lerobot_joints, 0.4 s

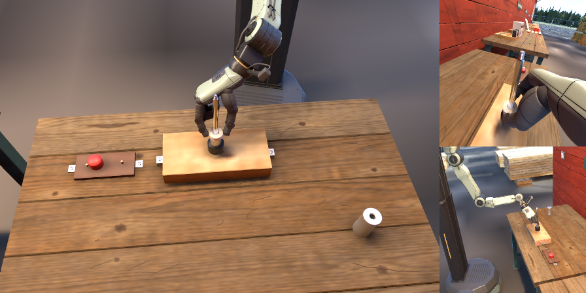R joints -2 16 81 -34 -67 93, 713 -74 140, 43 11 -90, 23 -97 0, 21, tips 20 27 149, 20 81 151, 8 53 79, -14 50 71. Torso joints 745. Base. Camera 1264 31 905, -55 -9 -83, -17 98 1
{"j1.pos": -2.0, "j2.pos": 15.6, "j3.pos": 80.7, "j4.pos": -34.1, "j5.pos": -67.3, "j6.pos": 92.7, "grip.pos": 18, "thumb_x.pos": 19.8, "thumb_y.pos": 26.8, "thumb_z.pos": 148.8, "index_x.pos": 20.5, "index_y.pos": 81.1, "index_z.pos": 150.7, "middle_x.pos": 8.1, "middle_y.pos": 52.6, "middle_z.pos": 79.3, "ring_x.pos": -13.5, "ring_y.pos": 50.4, "ring_z.pos": 70.7, "t1.pos": 744.6, "forward.pos": 0.0, "left.pos": 0.0, "turn_left.pos": 0.0}

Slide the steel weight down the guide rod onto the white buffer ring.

{"j1.pos": -1.5, "j2.pos": 12.4, "j3.pos": 88.4, "j4.pos": -32.8, "j5.pos": -70.7, "j6.pos": 89.5, "grip.pos": 32, "thumb_x.pos": 19.7, "thumb_y.pos": 16.2, "thumb_z.pos": 148.8, "index_x.pos": 19.6, "index_y.pos": 93.6, "index_z.pos": 149.6, "middle_x.pos": 8.1, "middle_y.pos": 52.6, "middle_z.pos": 85.6, "ring_x.pos": -13.5, "ring_y.pos": 48.8, "ring_z.pos": 76.5, "t1.pos": 744.7, "forward.pos": 0.1, "left.pos": 0.0, "turn_left.pos": 0.0}
